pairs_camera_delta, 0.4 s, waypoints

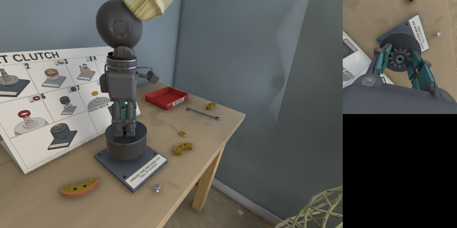R -123 25 430, -10 86 50, 13 51 -85, 51. Camera 375, 10 -86 -50

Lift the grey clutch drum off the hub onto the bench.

position x=+11 y=-77 z=-42 rotation rx=+0.0 ry=-0.1 rz=+0.1 grip=-8
